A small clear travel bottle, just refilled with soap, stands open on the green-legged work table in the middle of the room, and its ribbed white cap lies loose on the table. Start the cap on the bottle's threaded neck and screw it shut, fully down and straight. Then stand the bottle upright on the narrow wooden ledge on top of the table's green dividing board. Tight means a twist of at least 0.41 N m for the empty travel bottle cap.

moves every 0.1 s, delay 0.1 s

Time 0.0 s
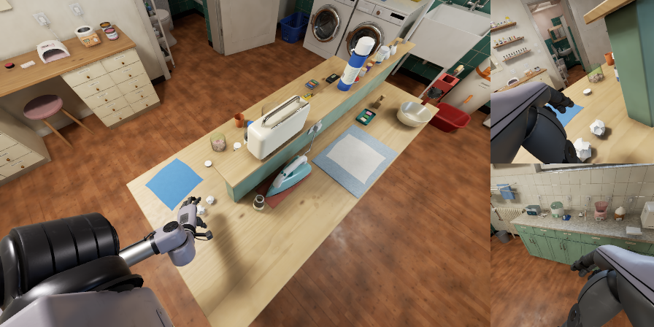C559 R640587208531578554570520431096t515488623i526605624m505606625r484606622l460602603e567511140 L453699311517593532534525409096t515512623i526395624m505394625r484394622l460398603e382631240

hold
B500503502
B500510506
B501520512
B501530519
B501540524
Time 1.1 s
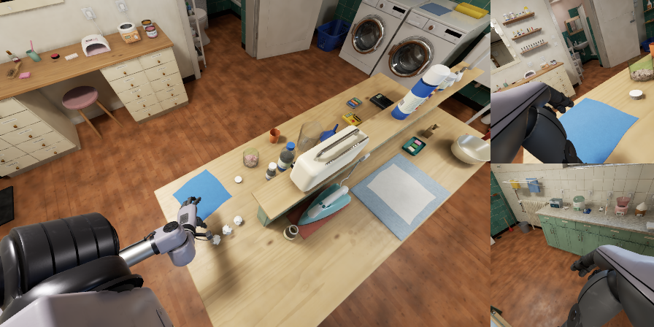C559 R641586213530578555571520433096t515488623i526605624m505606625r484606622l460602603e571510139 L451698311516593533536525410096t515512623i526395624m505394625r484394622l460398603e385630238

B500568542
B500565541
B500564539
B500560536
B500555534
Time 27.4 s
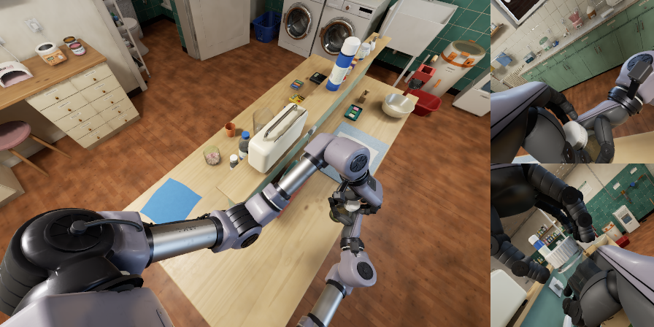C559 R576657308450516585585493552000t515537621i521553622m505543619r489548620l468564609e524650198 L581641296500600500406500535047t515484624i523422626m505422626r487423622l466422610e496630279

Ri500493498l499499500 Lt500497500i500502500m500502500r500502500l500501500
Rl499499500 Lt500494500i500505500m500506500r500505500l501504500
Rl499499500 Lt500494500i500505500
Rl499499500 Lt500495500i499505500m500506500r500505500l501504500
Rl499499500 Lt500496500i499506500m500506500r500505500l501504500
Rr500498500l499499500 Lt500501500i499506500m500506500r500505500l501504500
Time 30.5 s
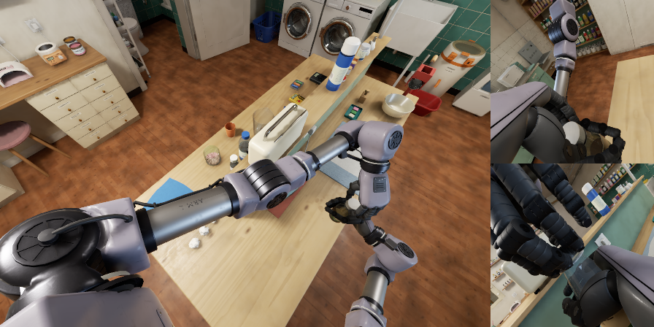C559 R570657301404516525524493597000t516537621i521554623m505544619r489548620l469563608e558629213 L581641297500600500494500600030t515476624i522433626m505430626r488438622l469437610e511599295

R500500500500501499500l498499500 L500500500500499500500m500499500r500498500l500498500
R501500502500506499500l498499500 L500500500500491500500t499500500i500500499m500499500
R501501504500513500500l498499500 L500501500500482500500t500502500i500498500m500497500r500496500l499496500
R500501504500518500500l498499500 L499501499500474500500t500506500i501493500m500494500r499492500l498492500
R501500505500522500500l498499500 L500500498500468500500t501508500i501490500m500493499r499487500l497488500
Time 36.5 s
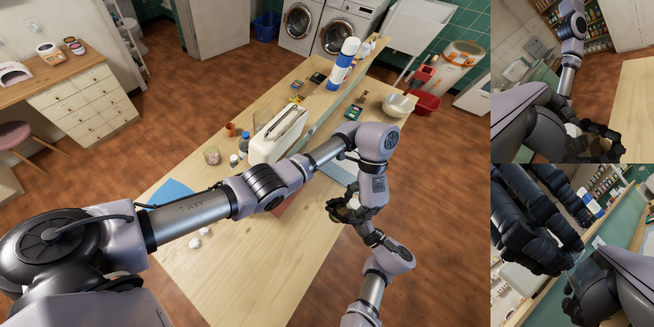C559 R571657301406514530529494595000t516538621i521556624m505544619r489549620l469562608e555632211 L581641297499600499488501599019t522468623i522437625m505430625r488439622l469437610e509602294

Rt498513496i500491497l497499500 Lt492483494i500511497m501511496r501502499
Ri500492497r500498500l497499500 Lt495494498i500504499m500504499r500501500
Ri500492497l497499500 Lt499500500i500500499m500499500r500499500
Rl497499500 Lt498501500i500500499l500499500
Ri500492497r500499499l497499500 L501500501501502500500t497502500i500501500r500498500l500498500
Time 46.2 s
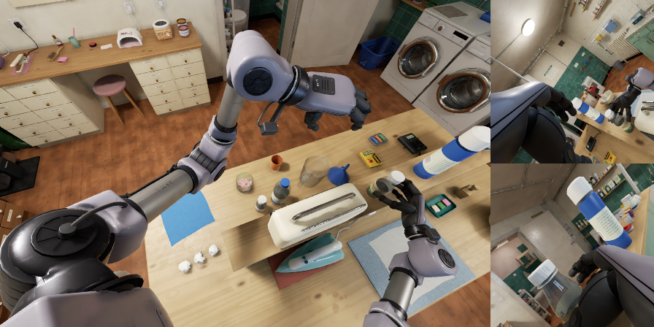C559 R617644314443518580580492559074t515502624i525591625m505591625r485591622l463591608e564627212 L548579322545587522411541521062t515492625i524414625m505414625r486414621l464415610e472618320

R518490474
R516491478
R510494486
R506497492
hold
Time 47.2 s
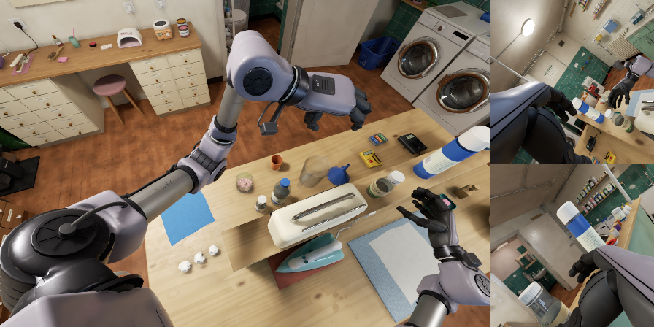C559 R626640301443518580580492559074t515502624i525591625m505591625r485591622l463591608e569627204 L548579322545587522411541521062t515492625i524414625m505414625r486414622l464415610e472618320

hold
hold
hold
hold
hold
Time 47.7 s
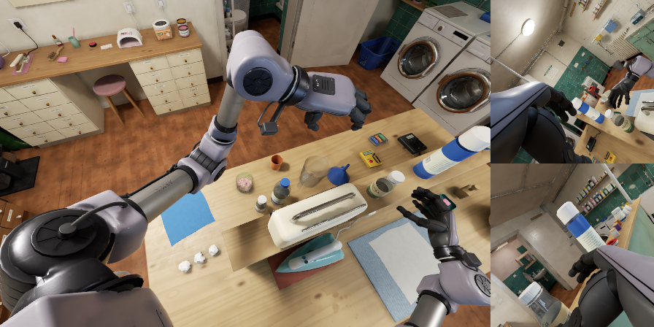C559 R626640301443518580580492559074t515502624i525591625m505591625r485591622l463591608e569627204 L548579322545587522411541521062t515492625i524414625m505414625r486414622l464415610e472618320

done
